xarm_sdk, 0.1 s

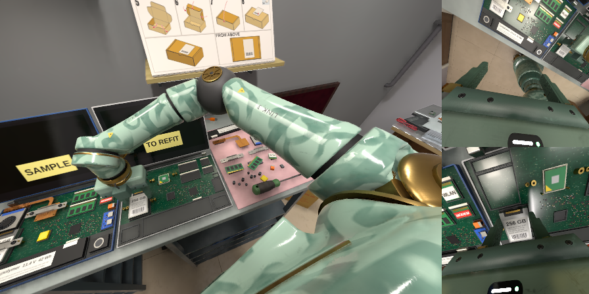R 474 43 32, 0 0 -100, -28 -96 0, 54. L 401 284 272, 0 0 -100, 0 -100 0, 110. Base. Head -36 46. Camera 149 -47 480, 56 -41 -72, -59 -81 0
right.set_servo_cartesian([474.3, 43.0, 31.7, 179.9, 0.2, -16.2])
right.set_gripper_position(415)
left.set_servo_cartesian([401.4, 283.8, 271.7, 180.0, 0.0, 0.1])
left.set_gripper_position(850)
base.move(0.0, 0.0, 0.0)
head.move(-35.9, 46.0)

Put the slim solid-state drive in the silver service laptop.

right.set_servo_cartesian([474.5, 42.6, 28.0, 180.0, 0.1, -16.2])
right.set_gripper_position(326)
left.set_servo_cartesian([401.4, 283.9, 271.8, 180.0, 0.0, 0.1])
head.move(-35.8, 46.0)
